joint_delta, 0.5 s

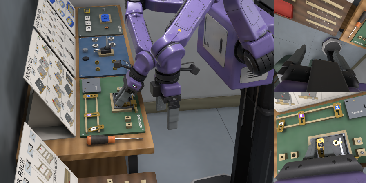R joints 97 29 64 118 -103 -89 -45, 485 -76 26, 54 -8 -84, -16 -99 -1, 25. L joints 158 -15 -34 106 49 -77 -19, 446 381 243, 0 0 -100, 0 -100 0, 94. Torso joints 747. Base. Camera 818 1435 993, -22 -83 -51, -96 27 -1

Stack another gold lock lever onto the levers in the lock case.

R510504504505513497495515 B500500500
